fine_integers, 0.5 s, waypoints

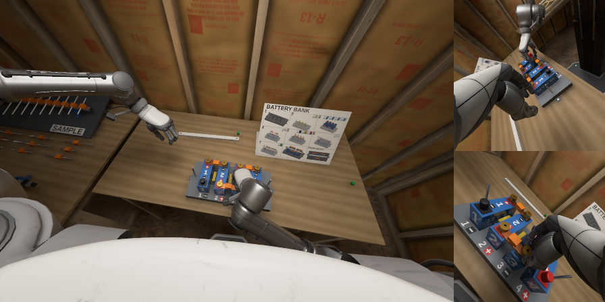R 380 -18 129, 0 0 -100, 97 25 0, 19, tips 15 32 134, 27 68 135, 7 66 135, -11 46 60. L 506 300 262, 0 -1 -100, 20 98 -1, 28, tips 15 -28 134, 26 -72 135, 7 -73 135, -11 -44 71. Base. Head 5 55. Camera 127 9 760, 57 5 -82, 9 -100 0
37967,-1750,12873,19274,24790,14,1923,1541,3159,13446,2687,6781,13494,680,6625,13494,-1108,4615,6032,50629,30011,26208,3113,31253,-93,2814,1487,-2825,13438,2558,-7243,13515,695,-7276,13523,-1075,-4385,7079,0,0,0,930,9614

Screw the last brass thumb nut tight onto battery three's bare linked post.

37929,-1632,12924,19349,24729,-35,2630,1538,2842,13441,2630,7222,13493,630,7100,13453,-1105,4560,6055,50568,29981,26244,3117,31246,-75,2831,1454,-2793,13361,2556,-7248,13513,641,-7286,13489,-1073,-4366,7020,-5,13,2,949,9615
